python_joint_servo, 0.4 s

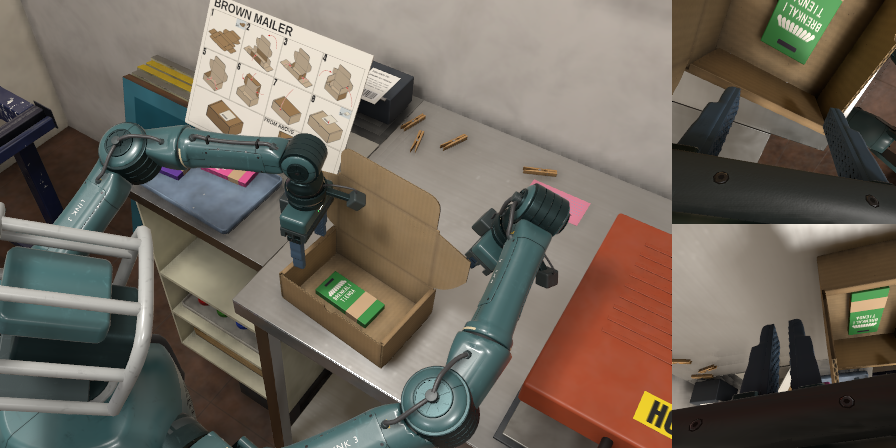R joints 116 35 -100 47 -55 96 -72, 594 -264 165, 11 41 -91, -99 4 -10, 10. L joints 116 9 -94 74 114 -97 -9, 469 -8 114, 1 -1 -100, -97 -26 0, 72. Torso joints 267. Base. Camera -92 -545 1041, 51 43 -75, 64 -77 0
right.servo_j([2.029, 0.607, -1.754, 0.816, -0.961, 1.672, -1.261])
right.gripper.move(0.010)
left.servo_j([2.019, 0.154, -1.633, 1.287, 1.994, -1.690, -0.163])
left.gripper.move(0.072)
torso.move(0.267)
base.move(0.000, 0.000, 0.000)

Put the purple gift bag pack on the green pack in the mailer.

right.servo_j([2.029, 0.608, -1.754, 0.816, -0.961, 1.672, -1.261])
left.servo_j([2.056, 0.420, -1.678, 1.503, 2.005, -1.691, 0.087])
